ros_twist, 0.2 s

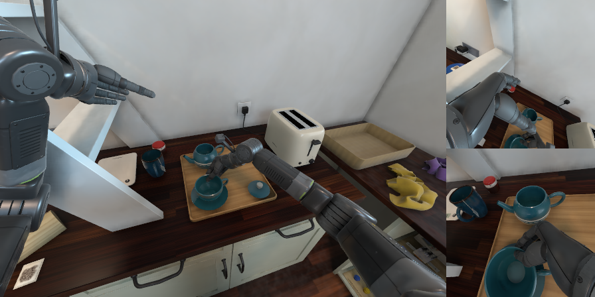R 543 22 49, -31 62 -72, 94 10 -32, 0, tips 15 36 124, 20 51 125, 4 51 125, -13 47 122, -27 70 109. L 494 173 421, 59 -60 -55, -67 -74 9, 96, tips 15 12 123, 21 -106 124, 4 -106 125, -13 -107 122, -28 -104 102. Base. Head -4 38. Camera 80 -5 561, 78 -6 -62, -7 -100 0

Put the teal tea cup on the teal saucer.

right_twist: {linear: {x: 0.002, y: 0.000, z: 0.007}, angular: {x: 0.00, y: 0.00, z: 0.00}}
right_gripper: {position: 0.003}
right_thumb: {thumb_x: 0.000, thumb_y: -0.010, thumb_z: 0.001}
right_index: {index_x: 0.001, index_y: 0.009, index_z: 0.000}
right_middle: {middle_x: -0.001, middle_y: 0.005, middle_z: -0.001}
right_ring: {ring_x: -0.001, ring_y: 0.012, ring_z: 0.002}
right_little: {little_x: 0.000, little_y: 0.012, little_z: 0.000}
left_twist: {linear: {x: 0.000, y: 0.000, z: 0.000}, angular: {x: 0.00, y: 0.00, z: 0.00}}
left_gripper: {position: 0.096}
left_thumb: {thumb_x: 0.000, thumb_y: 0.000, thumb_z: 0.000}
left_index: {index_x: 0.000, index_y: 0.000, index_z: 0.000}
left_middle: {middle_x: 0.000, middle_y: 0.000, middle_z: 0.000}
left_ring: {ring_x: 0.000, ring_y: 0.000, ring_z: 0.000}
left_little: {little_x: 0.000, little_y: 0.000, little_z: 0.000}
cmd_vel: {linear: {x: 0.000, y: 0.000}, angular: {z: 0.00}}
head: {pan: 0.00, tilt: 0.00}
